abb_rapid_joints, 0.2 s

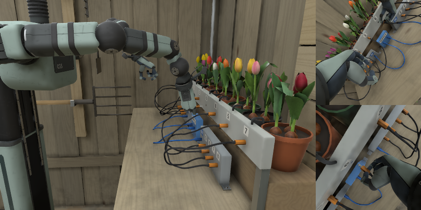R joints 96 -6 68 46 54 -16 67, 628 88 955, 24 80 -55, 10 -59 -80, 0, tips 16 31 89, 15 49 91, 5 38 53, -8 36 47. L joints 142 64 50 141 68 16 -18, 413 258 1039, 0 1 -100, -100 0 0, 13, tips 14 -22 91, 14 -57 92, 5 -37 63, -8 -34 56. Torso joints 774. Base. Camera 569 -791 1198, -10 96 -26, 99 10 -1
T_ROB_R: MoveAbsJ [96.1,-6.5,68.4,45.7,54.4,-16.4,66.6], vmax, fine, tool0;
T_ROB_R: g_MoveTo 0.5;
T_ROB_R: Set_thumb [16.2,30.7,89.4];
T_ROB_R: Set_index [15.3,49.2,90.5];
T_ROB_R: Set_middle [5.3,38.4,52.7];
T_ROB_R: Set_ring [-8.4,36.5,46.9];
T_ROB_L: MoveAbsJ [141.9,63.6,50.3,141.4,68.1,16.1,-18.0], vmax, fine, tool0;
T_ROB_L: g_MoveTo 12.7;
T_ROB_L: Set_thumb [14.2,-21.8,90.7];
T_ROB_L: Set_index [14.5,-57.4,91.8];
T_ROB_L: Set_middle [4.7,-36.6,62.7];
T_ROB_L: Set_ring [-8.3,-33.7,55.6];
Set_torso [774.3];
Set_base [0.0,0.0,0.0];

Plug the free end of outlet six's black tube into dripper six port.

T_ROB_R: MoveAbsJ [96.3,-3.7,70.3,52.0,55.0,-13.0,68.6], vmax, fine, tool0;
T_ROB_R: g_MoveTo 0.0;
T_ROB_R: Set_thumb [19.7,53.6,72.9];
T_ROB_R: Set_index [21.3,27.5,73.1];
T_ROB_R: Set_middle [5.3,38.2,52.1];
T_ROB_R: Set_ring [-8.4,36.4,47.0];
T_ROB_L: MoveAbsJ [141.8,63.8,50.2,141.2,67.9,16.2,-18.5], vmax, fine, tool0;
T_ROB_L: g_MoveTo 12.9;
T_ROB_L: Set_thumb [14.4,-21.5,90.7];
T_ROB_L: Set_index [14.5,-57.0,91.8];
T_ROB_L: Set_middle [4.7,-36.7,62.9];
T_ROB_L: Set_ring [-8.3,-33.7,55.7];
Set_base [-0.3,-0.1,0.0];
